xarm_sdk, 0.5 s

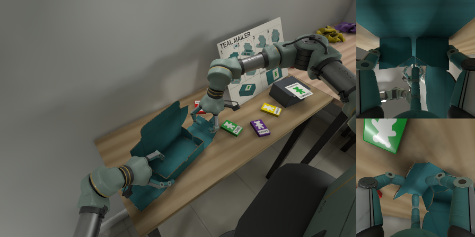R 511 -192 41, 0 22 -98, -3 98 22, 45, tips 0 -32 132, 26 15 133, -26 15 133. L 515 56 52, 2 -81 -58, 86 32 -41, 89, tips 0 73 145, 61 -43 147, -9 -5 140. Base. Camera 200 252 675, 49 -46 -74, -71 -70 -4
right.set_servo_cartesian([511.0, -192.1, 41.3, 167.4, 0.2, -178.0])
right.set_gripper_position(272)
right.move_thumb(0.0, -31.8, 132.2)
right.move_index(26.2, 15.4, 132.8)
right.move_middle(-26.0, 14.9, 132.7)
left.set_servo_cartesian([515.3, 55.8, 52.0, -145.2, 44.7, 136.3])
left.set_gripper_position(530)
left.move_thumb(0.0, 72.6, 145.2)
left.move_index(60.7, -42.7, 146.5)
left.move_middle(-8.7, -5.1, 139.7)
base.move(0.0, 0.0, 0.0)

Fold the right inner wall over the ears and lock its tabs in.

right.set_servo_cartesian([511.6, -215.7, 30.3, 160.6, 0.1, -177.5])
right.set_gripper_position(238)
right.move_thumb(0.0, -23.4, 130.2)
right.move_index(26.0, 15.6, 132.6)
right.move_middle(-26.1, 15.0, 132.6)
left.set_servo_cartesian([514.4, 53.2, 47.6, -144.4, 45.0, 137.0])
left.set_gripper_position(432)
left.move_thumb(0.0, 54.6, 148.2)
left.move_index(39.7, -12.7, 149.5)
left.move_middle(-6.7, -4.1, 138.7)
base.move(0.0, 0.2, 0.0)
